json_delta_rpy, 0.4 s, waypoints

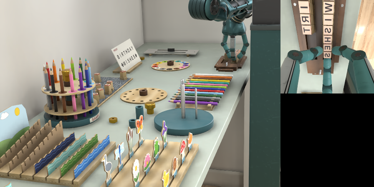R 24 -253 42, 0 -6 -100, -85 52 -3, 22, tips 0 -21 153, 18 10 152, -14 8 152. Base. Camera -179 1640 515, 30 -90 -31, -95 -29 -6

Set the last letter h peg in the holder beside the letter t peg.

{"arm": {"position": {"x": -0.4, "y": 0.4, "z": 13.0}, "grip": 0.17, "thumb": {"thumb_x": 0.0, "thumb_y": -0.6, "thumb_z": 0.3}, "index": {"index_x": -0.1, "index_y": -0.5, "index_z": 0.1}, "middle": {"middle_x": -4.0, "middle_y": 2.0, "middle_z": 0.0}}}
